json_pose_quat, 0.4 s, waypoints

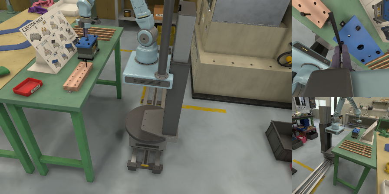R 463 39 1002, 8 12 -99, 83 -56 0, 5. Base. Camera -92 1323 1597, 8 -77 -63, -99 -14 4
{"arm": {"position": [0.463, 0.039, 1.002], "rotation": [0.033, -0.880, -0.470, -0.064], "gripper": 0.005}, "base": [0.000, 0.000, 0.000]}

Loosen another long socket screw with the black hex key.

{"arm": {"position": [0.461, 0.040, 0.985], "rotation": [0.033, -0.880, -0.470, -0.059], "gripper": 0.000}}
